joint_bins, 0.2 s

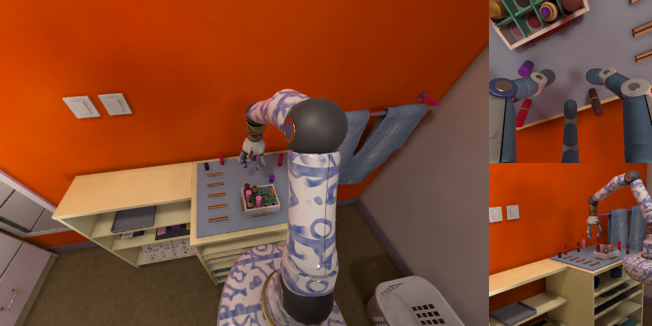R joints 7 25 11 98 -5 55 -31, 537 9 980, 4 1 -100, 81 59 4, 43, tips 0 -29 147, 26 15 147, -26 15 147. Torso joints 527. Base. Camera 19 137 1551, 67 -12 -73, -18 -98 0

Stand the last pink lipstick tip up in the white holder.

126 143 120 104 129 133 148 79 128 128 128 128 128 128 128 128 128 128 128 128 128
